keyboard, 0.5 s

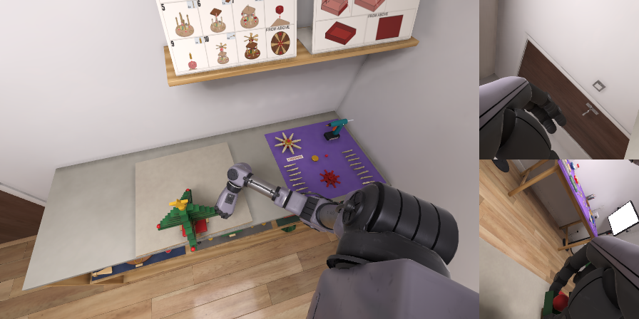R -82 854 262, -48 87 -4, -8 -9 -99, 12, tips 14 25 124, 22 60 124, 5 45 62, -12 43 56, -28 40 51. L -422 549 -167, -64 72 27, 57 68 -47, 42, tips 15 -18 124, 23 -76 125, 5 -75 125, -13 -76 122, -34 -76 109. Base. Head -60 58. Camera 944, 0 84 54, 100 0 0

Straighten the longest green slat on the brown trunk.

R> r1 w1 q1 z2 thumb -4 -19 5 index 0 12 3 L> x1
